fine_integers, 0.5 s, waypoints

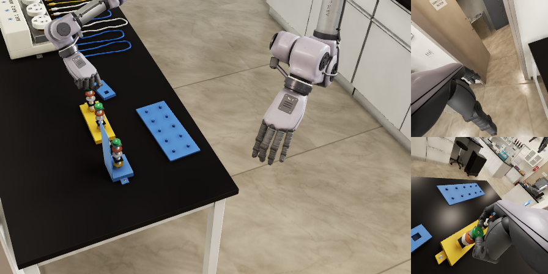R 357 -449 127, 0 -2 -100, 6 100 -2, 10, tips 14 28 108, 22 61 110, 5 44 66, -12 41 58, -27 38 54. L 494 296 420, 0 0 -100, -100 0 0, 96, tips 15 12 123, 26 -105 124, 5 -106 125, -16 -106 122, -40 -102 103. Base. Camera 1338 602 1285, -62 -36 -70, -55 84 5
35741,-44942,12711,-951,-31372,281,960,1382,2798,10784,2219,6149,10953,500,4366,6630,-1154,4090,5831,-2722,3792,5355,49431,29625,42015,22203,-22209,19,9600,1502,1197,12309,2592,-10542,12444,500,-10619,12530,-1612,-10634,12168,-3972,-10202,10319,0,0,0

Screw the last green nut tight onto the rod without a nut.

35575,-45317,12640,-16742,-26530,108,0,1682,3498,10584,2124,5483,10704,500,4469,6285,-1154,4190,5631,-2744,3982,5093,49430,29617,42013,22211,-22221,4,9600,1500,1194,12310,2592,-10540,12445,500,-10616,12531,-1611,-10633,12168,-3972,-10201,10319,11,-2,0
